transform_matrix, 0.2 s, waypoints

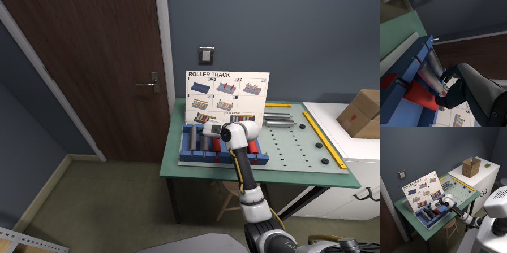R 547 -213 103, 61 -17 -77, 36 93 8, 44, tips 16 17 125, 24 76 126, 7 76 126, -10 41 66, -21 40 59. Base. Camera 72 -20 653, 69 -14 -71, -20 -98 0
matrix: -0.702 0.365 0.612 0.547 0.333 0.927 -0.170 -0.213 -0.630 0.085 -0.772 0.103; gripper: 0.044; thumb: 0.016 0.017 0.125; index: 0.024 0.076 0.126; middle: 0.007 0.076 0.126; ring: -0.010 0.041 0.066; little: -0.021 0.040 0.059
base: 0.000 0.000 0.000

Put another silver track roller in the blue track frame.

matrix: -0.525 0.537 0.660 0.536 0.464 0.831 -0.307 -0.259 -0.713 0.146 -0.685 0.112; gripper: 0.042; thumb: 0.015 0.019 0.125; middle: 0.006 0.075 0.126; ring: -0.010 0.041 0.065; little: -0.021 0.039 0.060
